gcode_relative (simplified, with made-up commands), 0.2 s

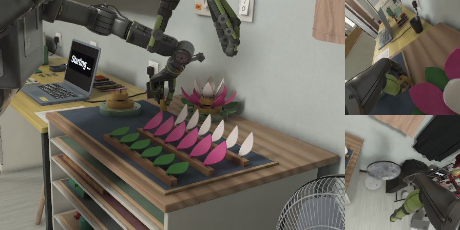R 422 -379 386, 0 -1 -100, 100 0 0, 96, tips 15 -12 123, 21 106 124, 4 106 125, -13 107 122, -28 104 102. L 448 536 44, -1 0 -100, 60 -80 0, 18, tips 16 -32 124, 23 -64 125, 6 -66 125, -10 -40 61, -21 -40 55. Base. Camera 334 -1085 493, 9 95 -29, 100 -8 4

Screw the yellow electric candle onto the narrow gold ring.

T2 G91 G1 X0.0 Y0.0 Z0.0 A0.0 B0.0 C0.0 S2.9
T2 M100 (thumb) 1.0 -1.0 -0.9
T2 M100 (ring) 0.0 0.0 -1.7
T2 M100 (little) -0.4 0.2 -1.7
